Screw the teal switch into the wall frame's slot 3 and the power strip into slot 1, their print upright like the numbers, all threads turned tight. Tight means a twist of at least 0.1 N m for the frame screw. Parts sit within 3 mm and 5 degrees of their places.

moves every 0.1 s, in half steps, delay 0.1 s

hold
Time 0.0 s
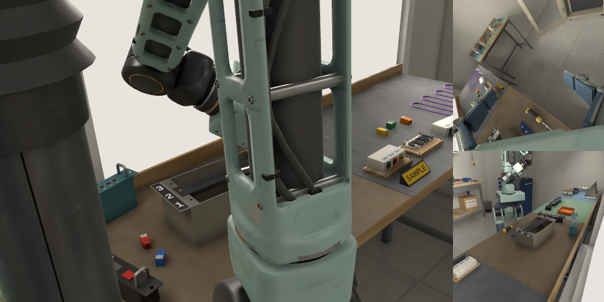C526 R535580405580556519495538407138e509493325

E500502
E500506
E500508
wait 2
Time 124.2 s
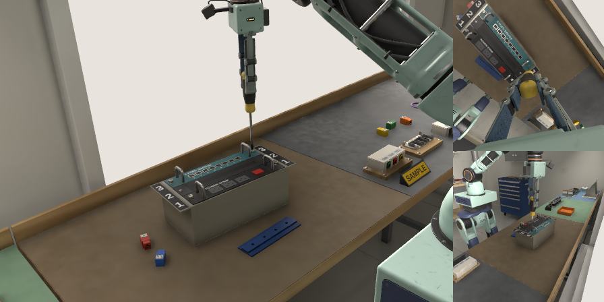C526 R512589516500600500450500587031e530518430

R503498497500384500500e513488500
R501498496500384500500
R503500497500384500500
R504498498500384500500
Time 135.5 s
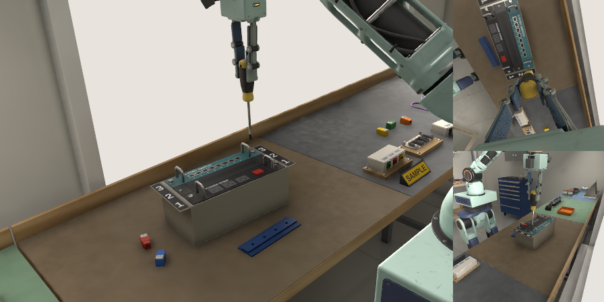C526 R508580514500600500429500571031e532515429

R455494469500394500500e492492482
R452500467500394500500
R455500469499396502500
R455498469499394502500
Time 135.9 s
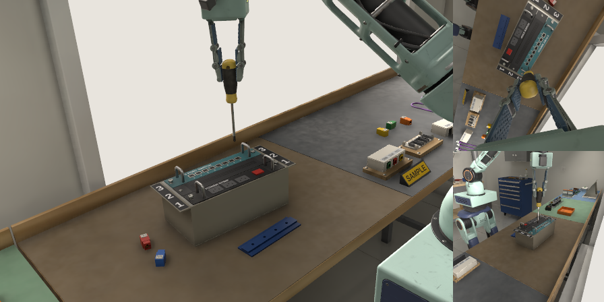C526 R498580507500600500400500499031e531513426

R455498469499396502500
R454500468500396500500
R455500469500394500500
R455498469500394503500e494498489
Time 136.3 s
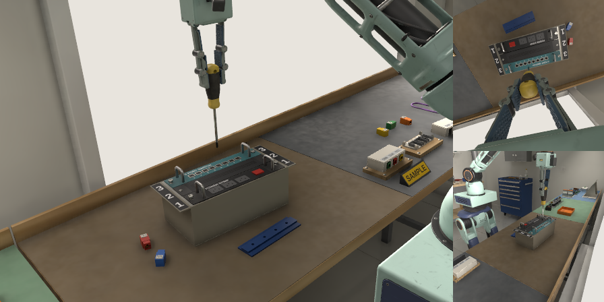C526 R488580501501600500431500427031e531512424

R455498469500396503500
R455498466500394500500
R455498469500394500500
R455500469499394502500
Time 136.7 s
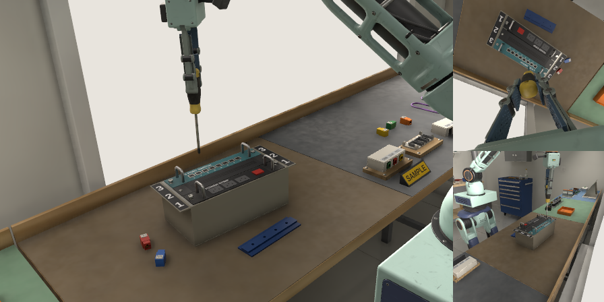C526 R477580493500600500514500401031e530512423

R455500469499394502500
R455500469500394503500
R455502469500394503500
R460512473500396503500
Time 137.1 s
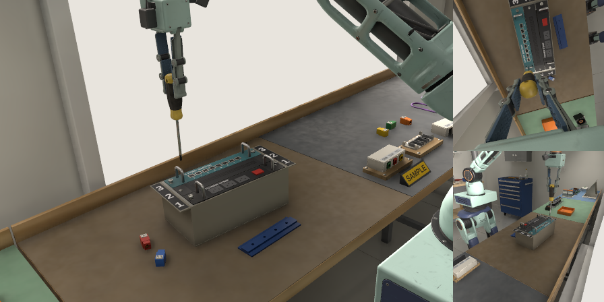C526 R467580487500600500581500441031e528514423

R467522477500400500500
R481528486500418500500e490508496
R494528495500442503500
R500518500500470503500
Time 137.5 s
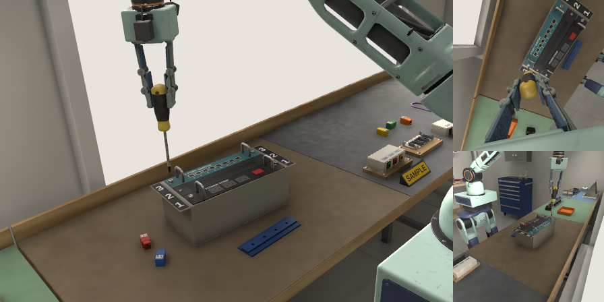C526 R464586484500600500599500489031e527515423

R502504501
hold
hold
R502500501
R503504503
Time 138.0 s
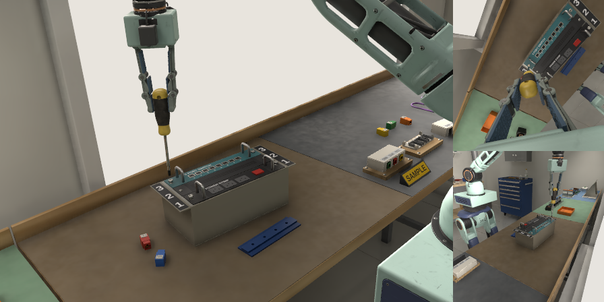C526 R464586484499600500600501493031e527515423

R503508503
R502508501
R500508500
R500508500
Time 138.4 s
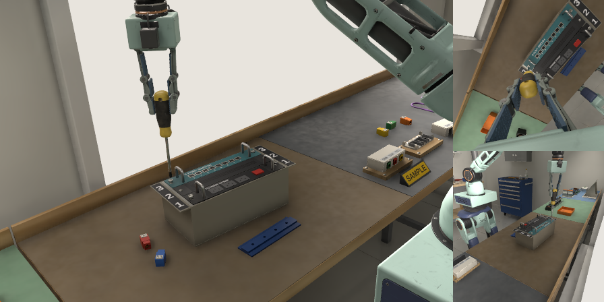C526 R464588485499600500600501493031e527515423

R500508500
R500508500
R500508500501500498500
hold
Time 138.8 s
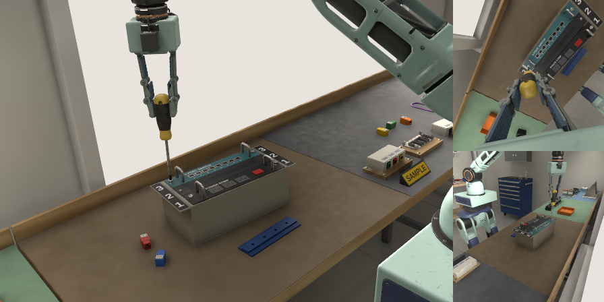C526 R464589484499600500600501493031e527515423

R500500500500500500500
R502500501
hold
R500500500501500498500
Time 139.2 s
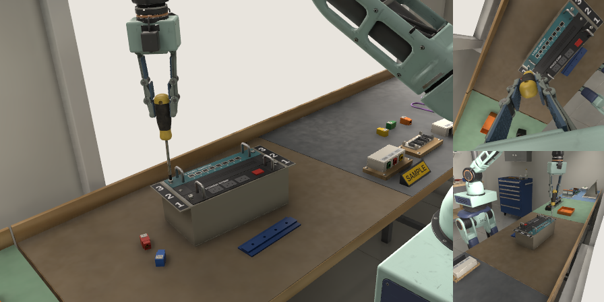C526 R464589484499600499600501493031e527515423

hold
hold
R502504501
R502508501501508498500
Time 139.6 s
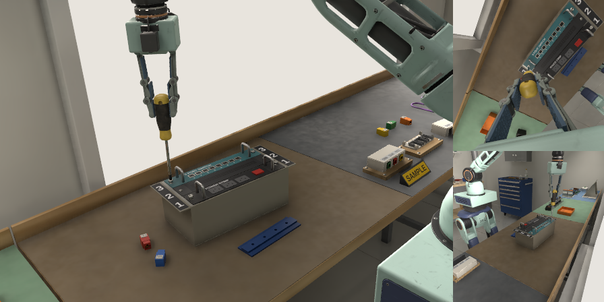C526 R464589484499600500600501493031e527515423

R503508500500548497500
R504508498500592497500
R504508498500612497500
R503510497498616496500
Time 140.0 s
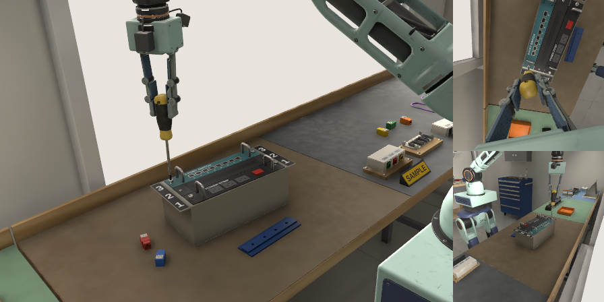C526 R465589484498600500573501432031e526514421

R503510497498616496500
R502510494498618496500e481506479
R501508493500618497500
R500508494498616496500
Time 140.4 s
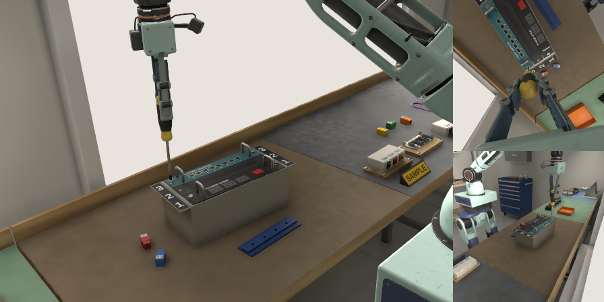C526 R465589483499600500495500400031e524515417

R498508496498618496500
R498508496498618496500
R497508495498618496500
R495508496500618497500e481516486
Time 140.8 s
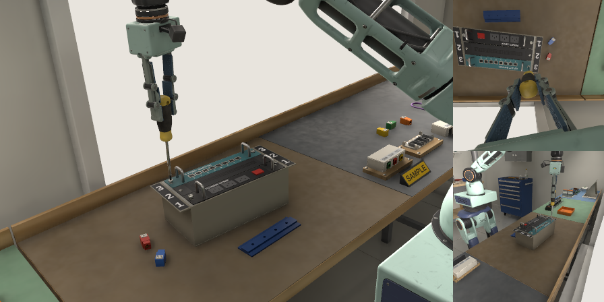C526 R464589483499600500427500432031e521516415

R497508497498620499500e478518486
R496508499498618499500
R496508499498616496500
R494510500498616496500
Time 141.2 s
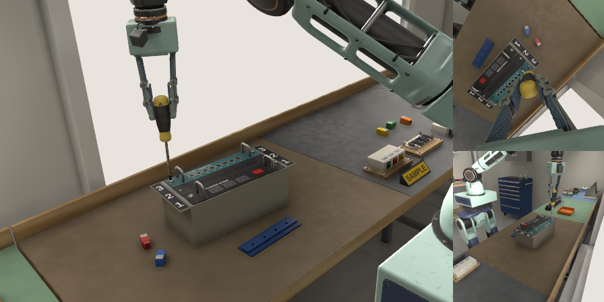C526 R463589482500600500403500524031e517520413

R496510502498618499500
R497510503498620499500
R497510503500618497500
R497510503500618497500e482520493
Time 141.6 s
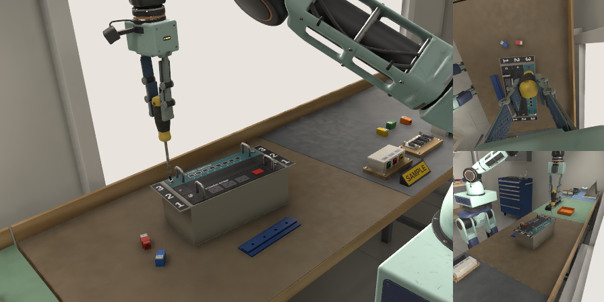C526 R463589483499600500447500585031e515523412

R499510504500618497500e482520493
R499508504500608497500e487518497
R499502502500570497500
R500494500501518498500
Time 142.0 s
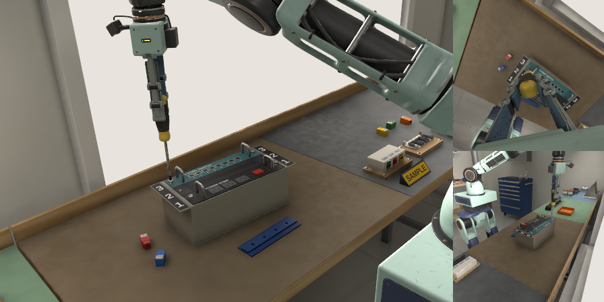C526 R463589484499600500518501598031e513526412

R500492497501456498500
R501494496500408500500
R501500496500388500500
R501500496499384502500
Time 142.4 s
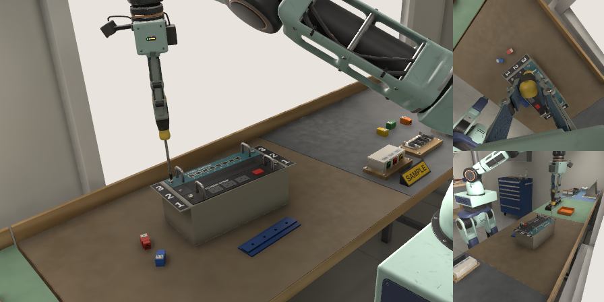C526 R463589483500600500462500593031e515523412

R501498496499384502500e508490499
R503498497500384503500
R503498497500384503500
R506498500500384500500
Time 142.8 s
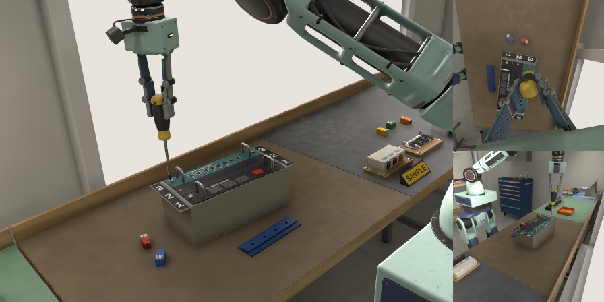C526 R463588482499600500405500530031e517520412

R506500500500384500500
R503500500500384500500
R504498501502384501500
R503498503500384503500e512490505
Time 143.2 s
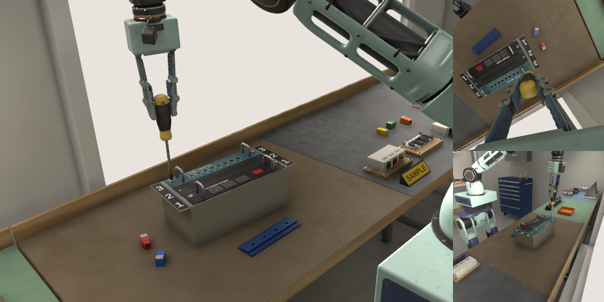C526 R464588482500600500422500437031e520517414

R504500501499384502500
R503500503500384500500
R502498504502382501500
R502498504502384501500
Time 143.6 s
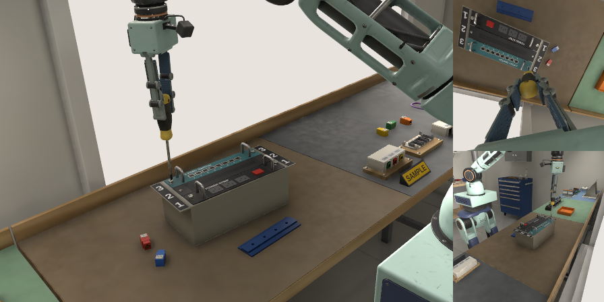C526 R465588483500600500488500401031e523515417

R502500504500384500500
R499500504500384500500
R498500506499384502500e507504514
R497498503500384503500
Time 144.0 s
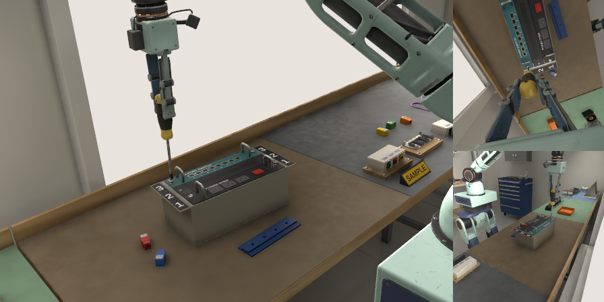C526 R465588484500600500569500428031e525515421

R497500503502384501500
R496498502502394501500
R499500502500434500500
R500500500500476500500
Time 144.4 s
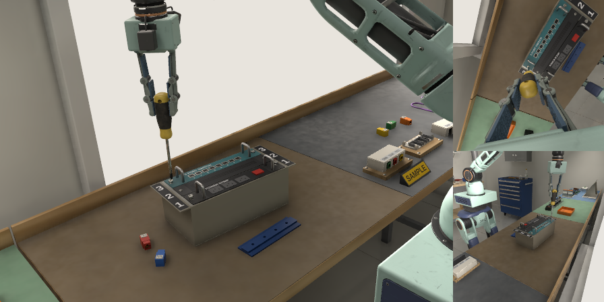C526 R464589485500600500600500492031e527515423

hold
hold
R498506499
R498512499500508500500
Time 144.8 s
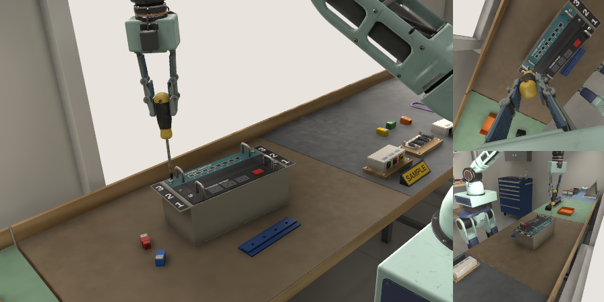C526 R464589484500600500600500492031e527515423

R498512499500548500500
R501512498498592499500
R501512498498614499500
R501512496498616499500e486502480
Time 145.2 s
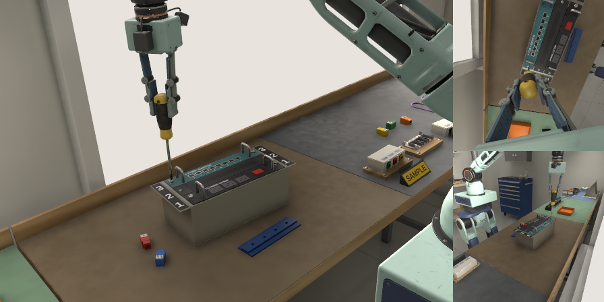C526 R465589484500600500573500432031e526515421

R501514493498618499500e484502478
R501514493498620499500e484504481
R498514493498618499500e485508484
R497514495496618499500e484512488
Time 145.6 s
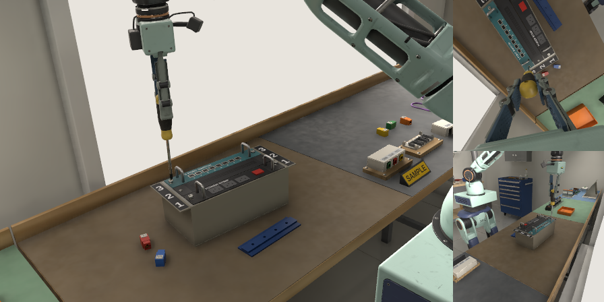C526 R465589483499600501505501400031e523515417

R495514493496618499500
R495514493497618500500
R495514493497618500500
R493514496497618500500
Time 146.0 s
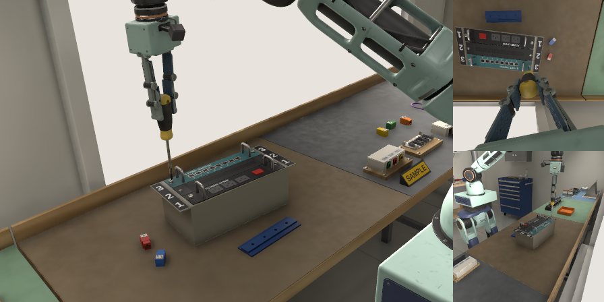C526 R465589482500600501427501432031e520517414

R491514498497618500500
R491514498497618500500
R493514499499618502500e481518489
R492514501500618500500
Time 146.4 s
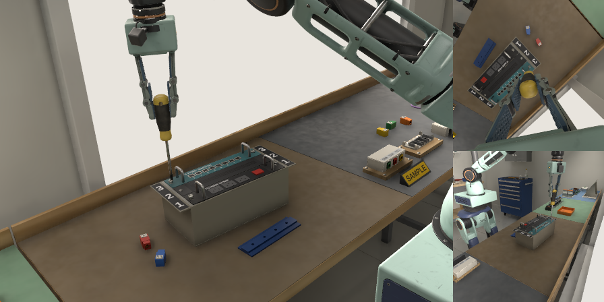C526 R464589482500600500403500524031e517520413

R492516503500618500500
R493516505500618500500
R495516506500618500500
R495516506501620498500
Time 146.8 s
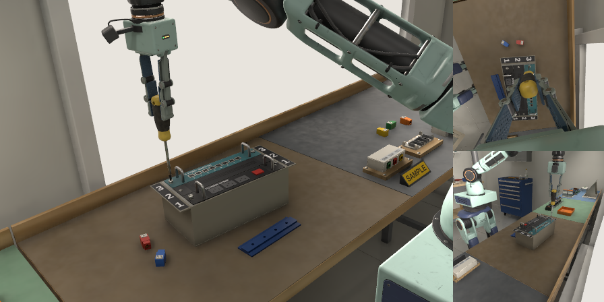C526 R463589483500600499447500585031e515523413

R498516506501618498500
R499514507501610498500e485516490
R500508506501570498500
R500500503501518498500
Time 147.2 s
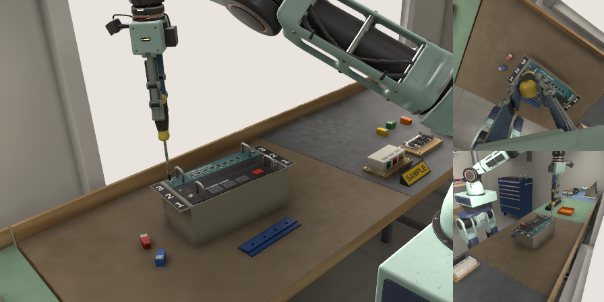C526 R462589483499600499517501599031e513526412

R500498500501456498500
R500498497501408498500
R500498497502388501500
R500498494500384503500
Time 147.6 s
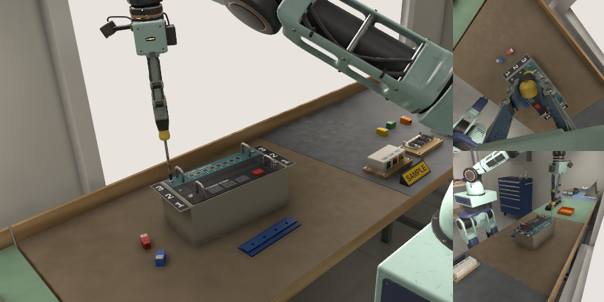C526 R462589483500600500452500588031e515524412

R502498494499384502500e507488501
R503500497500386500500
R504500498500386500500
R504498498500384500500
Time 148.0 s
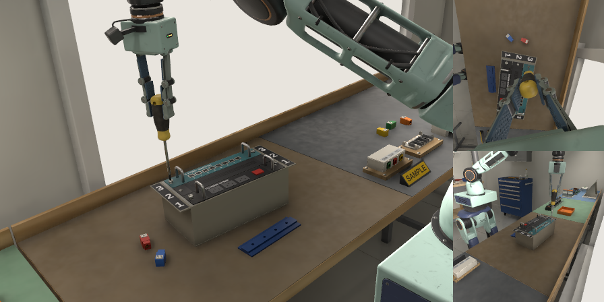C526 R463589482500600500402500520031e517521412

R506500500499384502500
R506500500499384502500
R504500501500384503500e510490504
R503498503502384501500
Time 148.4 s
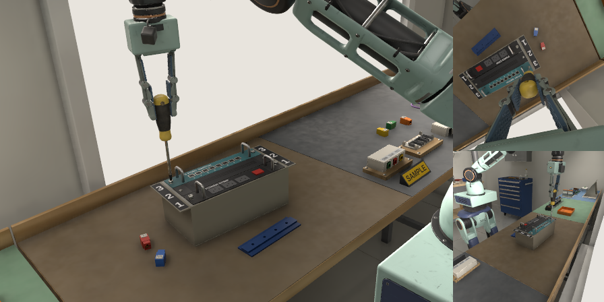C526 R464589482500600499416499446031e520518414

R503498503500384500500
R505500504500384500500
R502500504500382503500
R500498503500384503500
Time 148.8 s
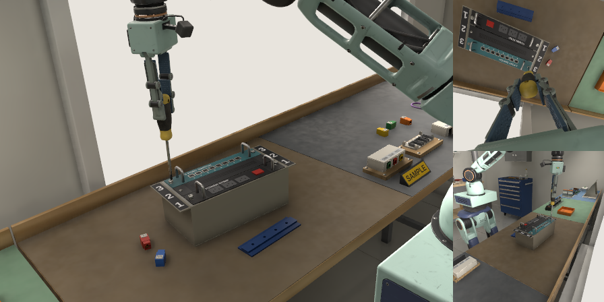C526 R465589483500600500488500401031e523516417

R499498504502384501500
R499500504502384501500
R499500504500384500500e505502512
R499498504500386500500
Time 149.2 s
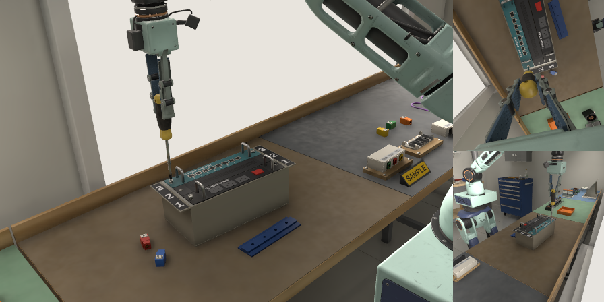C526 R465588484500600500569500427031e525515420

R497500503500384500500
R497500503500390503500
R499500502500434503500
R498500499500476500500
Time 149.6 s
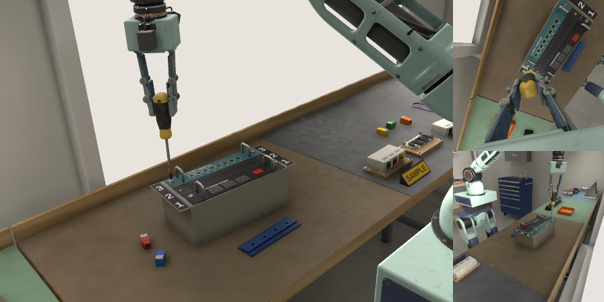C526 R464589484500600500600500492031e527515423

hold
R500500500
hold
hold
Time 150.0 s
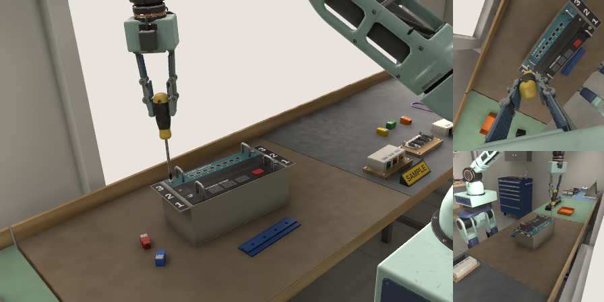C526 R464589484500600500600500493031e527516423

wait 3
R500506500
R500514500500508500500
R503512500500548500500
R506506500501592498500
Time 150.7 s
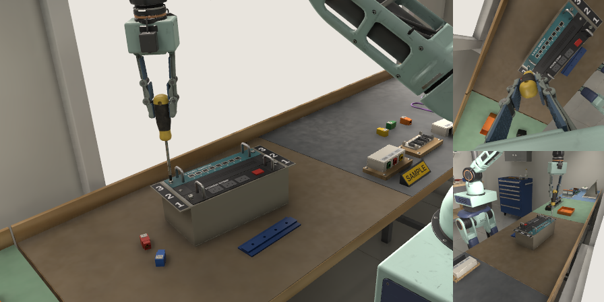C526 R464590484499600500598501478031e527515423

R504506498500612497500e486504480
R503506497500616497500
R501506496500618497500
R501508496500620497500
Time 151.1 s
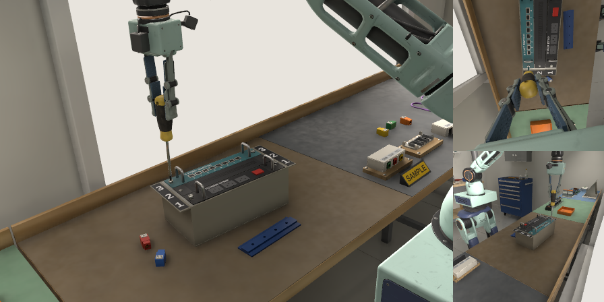C526 R465590484499600500548501412031e524515419

R500508494498620496500
R500508494498618496500
R500508494500618497500e479510479
R498508496500616497500
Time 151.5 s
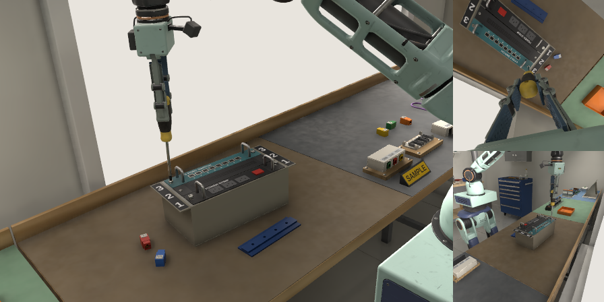C526 R465590483499600500462500407031e522516415

R495508496498618496500
R495508496498618496500
R497508497498618499500
R497508497498618499500
